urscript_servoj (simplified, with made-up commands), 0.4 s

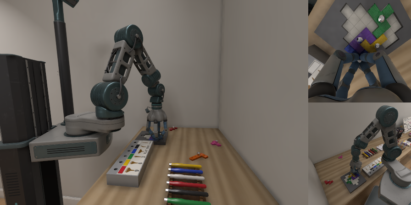R joints 33 -73 17 133 0 30 57, 418 91 38, 0 0 -100, 95 -30 0, 10, tips 0 -15 157, 15 0 157, 0 14 158, -14 0 157. Torso joints 579. Base. Camera 291 -712 340, 14 98 -13, 99 -14 -3
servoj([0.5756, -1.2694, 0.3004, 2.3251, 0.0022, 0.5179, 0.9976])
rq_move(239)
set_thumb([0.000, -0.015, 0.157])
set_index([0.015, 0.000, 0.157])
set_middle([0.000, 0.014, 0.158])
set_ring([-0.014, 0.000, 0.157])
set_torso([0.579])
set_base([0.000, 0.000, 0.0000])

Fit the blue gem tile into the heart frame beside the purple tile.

servoj([0.5755, -1.2695, 0.2724, 2.3242, 0.0022, 0.5465, 0.9979])
rq_move(213)
set_thumb([0.000, -0.022, 0.157])
set_index([0.021, 0.000, 0.157])
set_middle([0.000, 0.023, 0.158])
set_ring([-0.023, 0.000, 0.158])
set_base([0.000, 0.000, -0.0001])
